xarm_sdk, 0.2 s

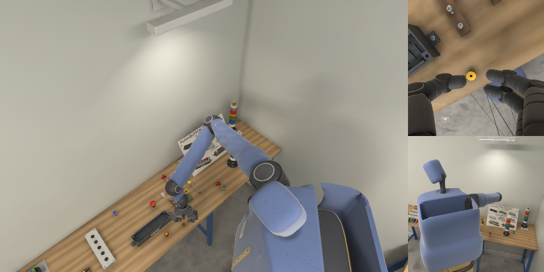R 485 -279 853, 0 0 -100, -96 -29 0, 32, tips 0 -28 159, 15 26 160, -15 26 160. Base. Camera 220 346 2386, 14 -65 -75, -98 -19 -1
arm.set_servo_cartesian([485.0, -278.8, 852.8, -179.9, 0.0, -73.3])
arm.set_gripper_position(178)
arm.move_thumb(0.0, -28.1, 158.6)
arm.move_index(15.2, 26.2, 160.2)
arm.move_middle(-15.2, 26.2, 160.0)
base.move(0.0, 0.0, 0.0)

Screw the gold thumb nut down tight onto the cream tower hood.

arm.set_servo_cartesian([492.2, -266.1, 837.4, -179.5, 0.1, -73.3])
arm.move_thumb(0.0, -27.9, 158.5)
arm.move_index(15.2, 26.5, 160.3)
arm.move_middle(-15.2, 26.5, 160.1)
